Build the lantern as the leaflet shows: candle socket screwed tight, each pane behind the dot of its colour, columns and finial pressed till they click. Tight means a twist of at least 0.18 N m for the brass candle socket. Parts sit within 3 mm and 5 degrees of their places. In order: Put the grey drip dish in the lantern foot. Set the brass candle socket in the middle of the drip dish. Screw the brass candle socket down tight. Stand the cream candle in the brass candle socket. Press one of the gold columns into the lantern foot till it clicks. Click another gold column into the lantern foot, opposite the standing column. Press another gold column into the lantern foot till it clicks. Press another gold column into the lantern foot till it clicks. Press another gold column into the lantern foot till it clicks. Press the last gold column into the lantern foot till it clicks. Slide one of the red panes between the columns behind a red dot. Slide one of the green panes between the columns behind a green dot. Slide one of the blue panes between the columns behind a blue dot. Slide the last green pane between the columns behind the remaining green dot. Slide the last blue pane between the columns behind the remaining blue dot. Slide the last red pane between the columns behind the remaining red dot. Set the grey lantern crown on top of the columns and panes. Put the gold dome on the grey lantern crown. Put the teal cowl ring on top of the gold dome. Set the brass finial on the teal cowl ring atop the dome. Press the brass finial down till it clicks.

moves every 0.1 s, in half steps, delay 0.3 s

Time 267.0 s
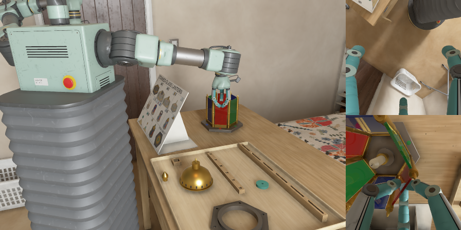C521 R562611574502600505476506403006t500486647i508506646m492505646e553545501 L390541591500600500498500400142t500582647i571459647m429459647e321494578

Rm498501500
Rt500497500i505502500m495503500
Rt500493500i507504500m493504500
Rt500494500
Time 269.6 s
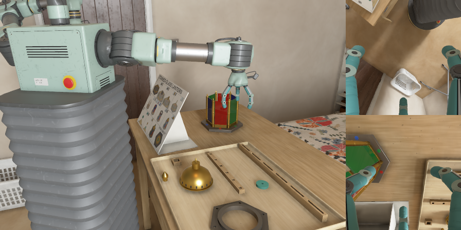C521 R578603547502600504477504403126t500429647i561535647m439535647e558534475 L390541591500600500498500400142t500582647i571459647m429459647e321494578

R543520409
R541520410
R538520406
R535520405
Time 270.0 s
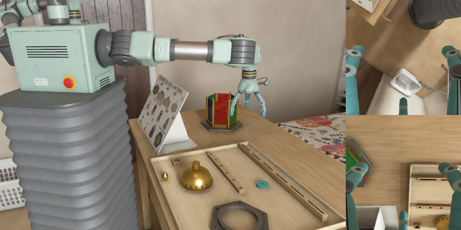C521 R587607532501600503477504403137t500423647i566538647m434538647e557531466 L390541590500600500498500400142t500582647i571459647m429459647e321494578

R533518404
R531518404498500501500
R528518403
R526520404
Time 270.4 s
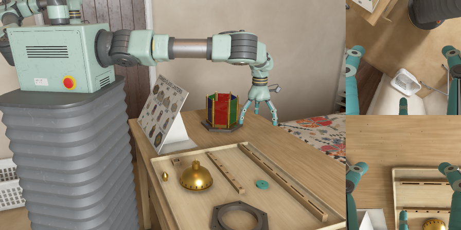C521 R593611517501600503477503403137t500423647i566538647m434538647e556526458 L390541591500600500498500400142t500582647i571459647m429459647e321494578

R522520403
R519520402
R517520400498500501500
R516520398
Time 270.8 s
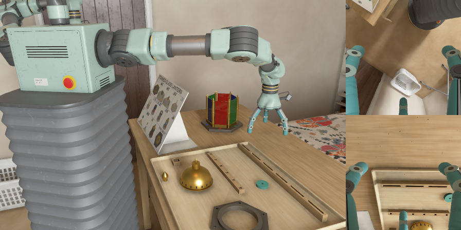C521 R598614503501600502477502403137t500423647i566538647m434538647e555523454 L390541591500600500498500400142t500582647i571459647m429459647e321494578

R515520401
R515518401
R515518401e493504479
R514518399
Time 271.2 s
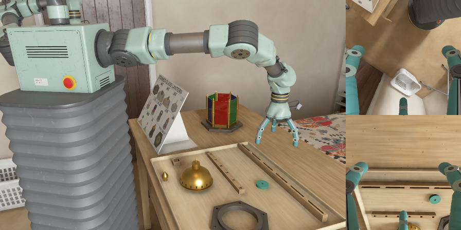C521 R601618487500600501477501403137t500423647i566538647m434538647e554520450 L390541591500600500498500400142t500582647i571459647m429459647e321494578

R514520399497500499500
R513520402
R513522408
R511524421
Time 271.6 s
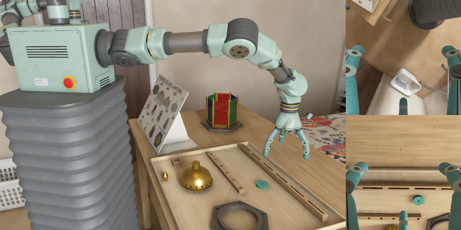C521 R604622468500600501477501403137t500423647i566538647m434538647e552520445 L390541591500600500498500400142t500582647i571459647m429459647e321494578

R507526441
R505524463
R500514481
R500506492
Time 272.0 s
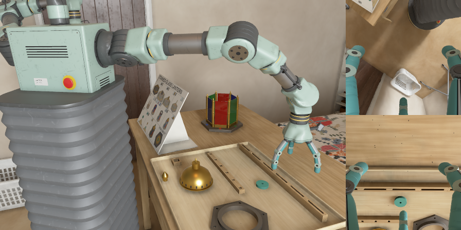C521 R607626454500600500477500403137t500423647i566538647m434538647e552523445 L390541591500600500498500400142t500582647i571459647m429459647e321494578

hold
hold
R497496499
hold
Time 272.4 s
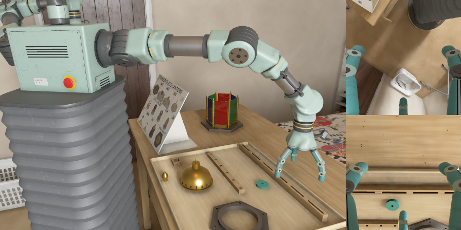C521 R607629450501600500477500403137t500423647i566538647m434538647e553525446 L390541591500600500498500400142t500582647i571459647m429459647e321494578

B502502497
B507507486
B515515471
B523523456
B530529443
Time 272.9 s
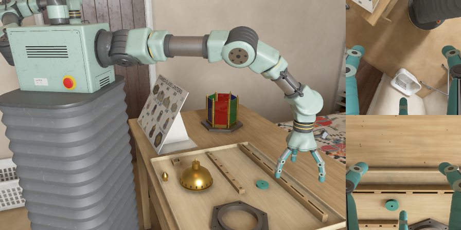C521 R607630450501600500477500403137t500423647i566538647m434538647e553525446 L390541591500600500498500400142t500582647i571459647m429459647e321494578

B536534433
B540538425
B542540422
B542539421
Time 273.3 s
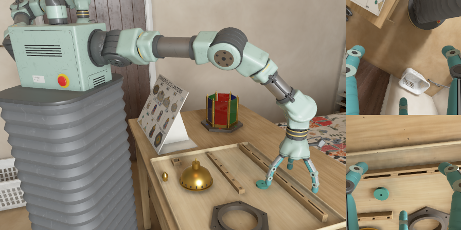C521 R595629436501600500464500407137t500423647i566538647m434538647e542524441 L398541605500600500485500401142t500582647i571459647m429459647e327494597

B540537425
B536533432
B531529442
B524523455
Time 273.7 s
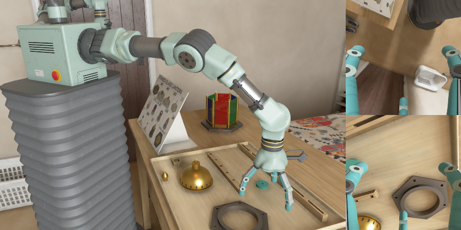C521 R567629417501600500443500418137t500423647i566538647m434538647e515525433 L417541628500600500461500408142t500582647i571459647m429459647e349494641

B516516470
B507507486
hold
hold
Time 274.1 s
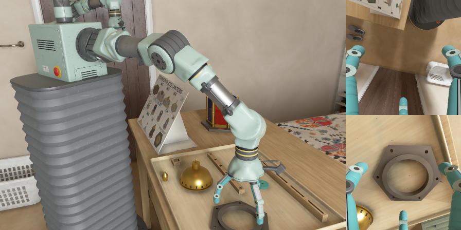C521 R551629409501600499432500426137t500423647i566538647m434538647e501525432 L430541638500600499449499414142t500582647i571459647m429459647e364494660

hold
hold
hold
hold
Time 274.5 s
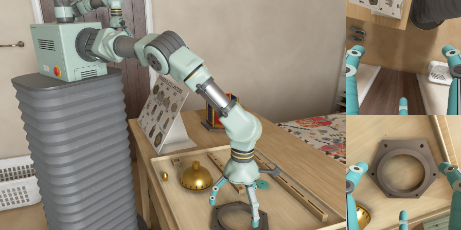C521 R550630407501600500432500427137t500423647i566538647m434538647e501525432 L431540637500600500449500414142t500582647i571459647m429459647e365494661

hold
hold
hold
hold
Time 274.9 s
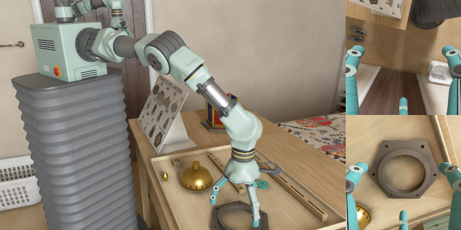C521 R550629408501600500432500427137t500423647i566538647m434538647e501525432 L431541638500600500449500414142t500582647i571459647m429459647e365494661

hold
hold
R496512501
R496530499500502500500
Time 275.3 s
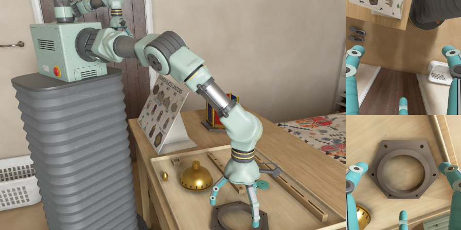C521 R550629408501600500432500427137t500423647i566538647m434538647e501525432 L431541638500600500449500414142t500582647i571459647m429459647e365494661

R497548499
R499550498
R499542498
R498530501
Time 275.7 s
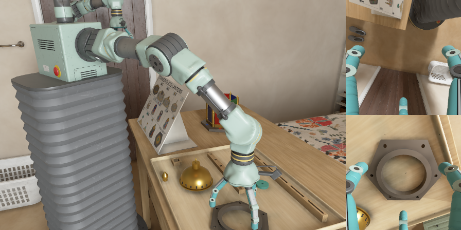C521 R550632408500600500432500427137t500423647i566538647m434538647e502526433 L431541638500600500449500414142t500582647i571459647m429459647e365494661

R497516499
hold
hold
Rt500505500i497498500m503498500
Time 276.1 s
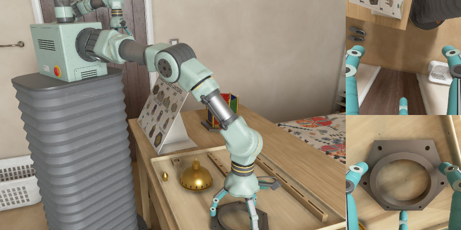C521 R550640408500600500431500427137t500423647i566538647m434538647e507533438 L431541638500600500449500414142t500582647i571459647m429459647e365494661

Rt500512500i490494500m510494500
Rt500505501i493496502m507496502
Rt500509502i487493503m514492503
Rt500513502i482490503m517490503
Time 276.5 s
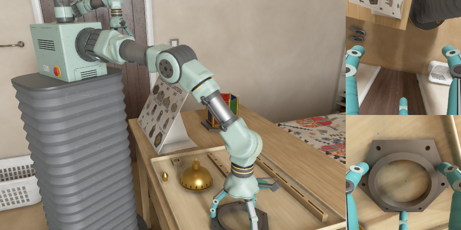C521 R550640408500600500431500427132t500426647i564537647m436537647e508534439 L431541638500600500449500414142t500582647i571459647m429459647e365494661

Ri483490502
R497500503t500513500i483489501
hold
Rt500512501
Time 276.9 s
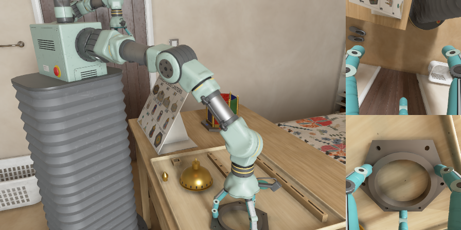C521 R550640408500600500431500427120t500432648i558534648m441534648e508534439 L431541638500600500449500414142t500582647i571459647m429459647e365494661

Ri484489501
hold
R497490503
R497472503
R495444506
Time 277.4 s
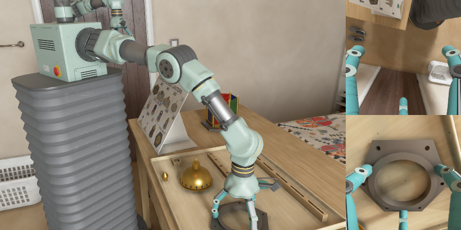C521 R550640408500600500431499427120t500432647i558534648m442534648e508534439 L431541638500600500449500414142t500582647i571459647m429459647e365494661

R497412509
R499394530500498500500
R503388558500494500500
R507400588500492500500
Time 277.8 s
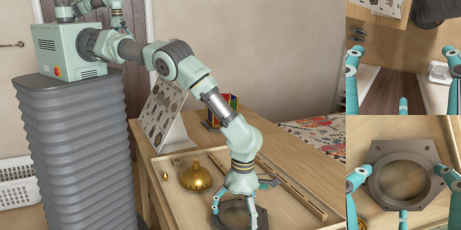C521 R550636408500600500431500427119t500432647i558534648m442533648e505531436 L431541638500600500449500414142t500582647i571459647m429459647e365494661

R511418614499490498500t500513501i485488501
R511440629500490500500
R511458637500488500500
R510468637502488499500
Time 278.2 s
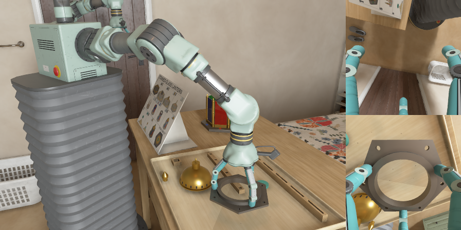C521 R551618421500600499434500425119t500431647i558534648m442533648e496515429 L430541638500600500449500414142t500582647i571459647m429459647e365494661

R508472640502488499500
R508472640502490499500
R508472640500490500500
R510472639500490500500m513492501
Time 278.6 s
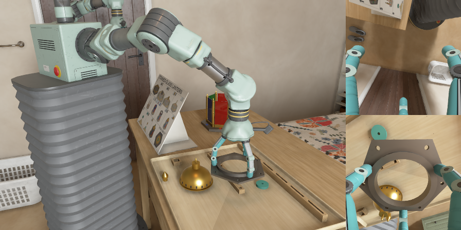C521 R553613441500600499439500421119t500431647i559533648m442533648e497511430 L431541638500600500449500414142t500582647i571459647m429459647e365494661

R509472642500488500500
R510472639502488499500
R508472640502488499500
R510472639502488499500
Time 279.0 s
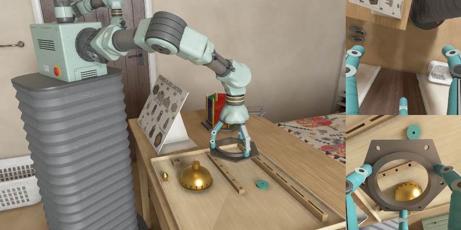C521 R555609464500600499443499418119t500431647i559533648m442533648e501513433 L431541638500600500449500414142t500582647i571459647m429459647e365494661

R508472640500490500500
R510472639500490500500
R508472640500490500500
R508472640500488500500e557580595
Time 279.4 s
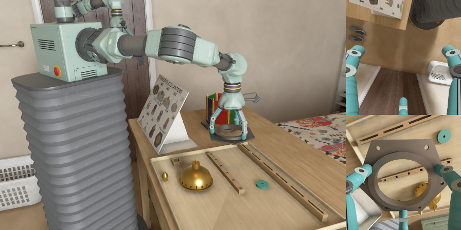C521 R557604490500600500450500413119t500431647i559533648m442533648e510525441 L431541638500600500449500414142t500582647i571459647m429459647e365494661

R509472642500488500500e556564606
R509470642500488500500t501514502m512492501
R509470642500488500500
R508470640499488498500
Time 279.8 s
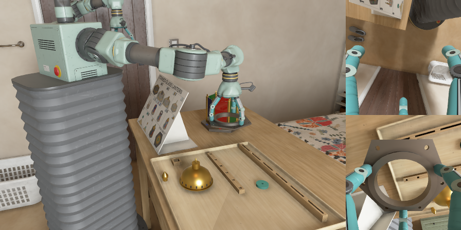C521 R559601510500600499455499411119t500431647i559533648m442533648e517536451 L431541638500600500449500414142t500582647i571459647m429459647e365494661

R508472640501488497500
R508472638501488497500
R508472638502490499500
R508470640500490500500
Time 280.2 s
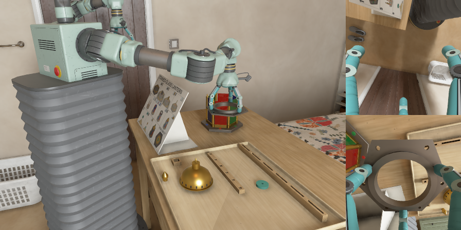C521 R561597534500600499461499408119t500431648i559533648m442533648e526543470 L431541638500600500449500414142t500582647i571459647m429459647e365494661

R508470640500490500500e513476649
R508472640499488498500t501514501i484488501e506464651
R508472640501488497500t501515501m512492501
R508480638501488497500t501515501m511492501
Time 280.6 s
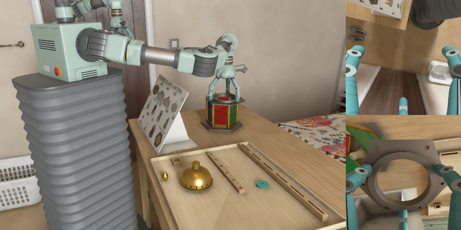C521 R563594557499600499466499406119t500431648i559533648m442533648e531543492 L431541638500600500449500414142t500582647i571459647m429459647e365494661

R506490634501490497500t501515501
R504508608499492498500t501514501
R501528565t501514501
R500534525t501515501
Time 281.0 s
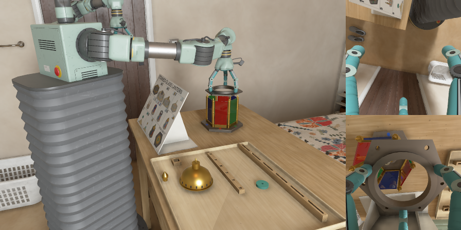C521 R565590581500600499473499404119t500431647i559533648m442533648e531537516 L431541638500600500449500414142t500582647i571459647m429459647e365494661

R498524501502498499500t501515501
R499508496t501515501
Rt501515501i485487501
Rt501515501
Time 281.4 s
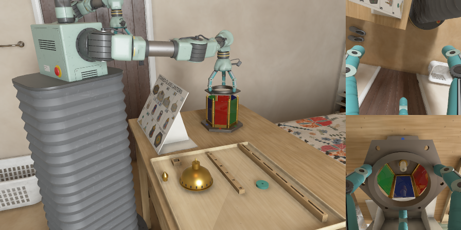C521 R566595592500600499476499403119t500431647i558533648m441533648e526538534 L430541638500600500449500414142t500582647i571459647m429459647e365494661

Rt501515502
Rt501515502m511493501
Rt501515502
R494494495t501515501
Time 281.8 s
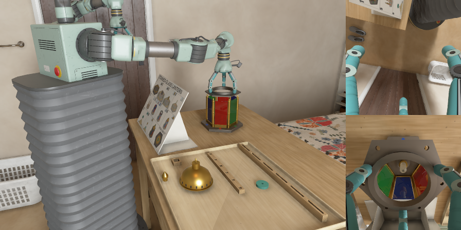C521 R566596592500600500476500403119t500431647i559533648m441533648e526538534 L431541638500600500449500414142t500582647i571459647m429459647e365494661

Rt501515501
Rt501515501
Rt501515501
Rt501515501i484487501
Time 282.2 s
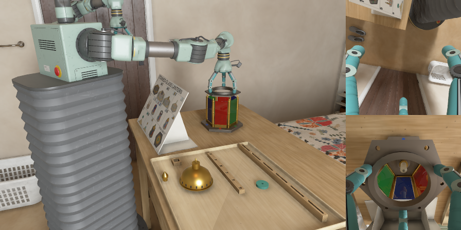C521 R566596592500600500476500403119t500431648i559533648m442533648e526538533 L431541638500600500449500414142t500582647i571459647m429459647e365494661

Rt501515501m510493501
Rt501515501
R497496497t501515501
R496502495t501515501
R494510494500502500500t501515501
R494510494t501515501
Rt501515501i484486501
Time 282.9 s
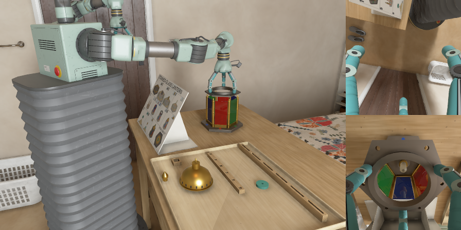C521 R566596592500600499476500403119t500431647i558533648m441533648e526538533 L431541638500600500449500414142t500582647i571459647m429459647e365494661

Rt501515501
Rt501515501
Rt501515501
Rt501515501
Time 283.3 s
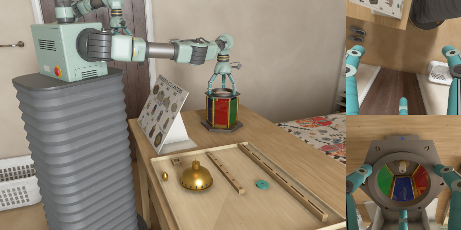C521 R566598591500600499475499403119t500431647i558533648m441533648e526539533 L431541638500600500449500414142t500582647i571459647m429459647e365494661

Rt501515501
R497498499t501515501
R497502499500498500500t501515501
R497506499t501515501
R495508497t501515501i485486501
R495510497t501515501
R495510497t501515501
R497508497t501515502
